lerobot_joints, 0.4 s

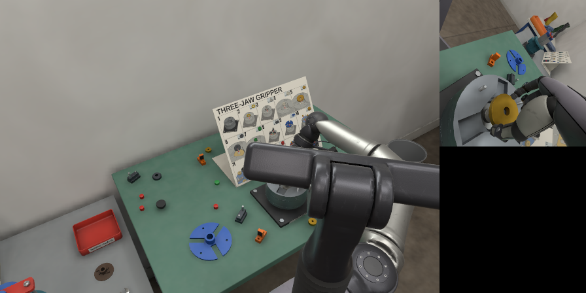R joints 103 72 76 78 -49 -85 -88, 470 -321 964, 3 0 -100, -1 100 0, 34, tips 12 7 105, 12 70 105, 5 38 53, -8 36 47. Torso joints 753. Base. Camera -79 202 1721, 69 -35 -64, -49 -87 -5
{"j1.pos": 102.6, "j2.pos": 71.6, "j3.pos": 76.3, "j4.pos": 77.7, "j5.pos": -48.9, "j6.pos": -84.6, "j7.pos": -87.6, "grip.pos": 42, "thumb_x.pos": 12.3, "thumb_y.pos": 7.3, "thumb_z.pos": 104.6, "index_x.pos": 12.3, "index_y.pos": 69.7, "index_z.pos": 105.2, "middle_x.pos": 5.1, "middle_y.pos": 37.6, "middle_z.pos": 52.8, "ring_x.pos": -8.5, "ring_y.pos": 35.6, "ring_z.pos": 47.0, "t1.pos": 752.6, "forward.pos": 0.0, "left.pos": 0.0, "turn_left.pos": 0.0}

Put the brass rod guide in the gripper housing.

{"j1.pos": 102.1, "j2.pos": 71.7, "j3.pos": 76.0, "j4.pos": 77.7, "j5.pos": -48.9, "j6.pos": -84.0, "j7.pos": -88.1, "grip.pos": 23, "thumb_x.pos": 12.9, "thumb_y.pos": 22.5, "thumb_z.pos": 103.0, "index_x.pos": 13.6, "index_y.pos": 55.1, "index_z.pos": 103.8, "middle_x.pos": 5.1, "middle_y.pos": 37.1, "middle_z.pos": 53.4, "ring_x.pos": -8.4, "ring_y.pos": 35.2, "ring_z.pos": 47.7, "t1.pos": 752.7, "forward.pos": 0.0, "left.pos": 0.0, "turn_left.pos": 0.0}
